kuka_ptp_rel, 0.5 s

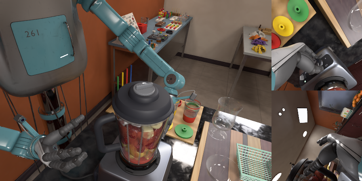R joints 15 28 -45 83 59 47 75, 511 -154 318, 49 71 51, 79 -61 8, 96, tips 15 -12 123, 21 106 124, 4 106 125. L joints 50 18 -48 40 81 -62 108, 577 133 125, 28 -91 -31, 12 -29 95, 14, tips 15 -27 125, 14 -69 127, 7 -43 74. Torso joints 570. Base. Camera 793 -310 651, -51 65 -56, 76 64 5

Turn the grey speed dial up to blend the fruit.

R: PTP_REL {A1 -0.05, A2 -0.03, A3 0.01, A4 0.10, A5 0.00, A6 -0.03, A7 -0.12}
L: PTP_REL {A1 0.00, A2 0.02, A3 0.03, A4 -0.01, A5 0.03, A6 -0.01, A7 -0.05}
L: GRIP(0.0)
L: SET_thumb({thumb_x 1.9, thumb_y -17.0, thumb_z -8.6})
L: SET_index({index_x 4.2, index_y 28.6, index_z -10.2})
L: SET_middle({middle_x 0.9, middle_y 0.0, middle_z -5.3})
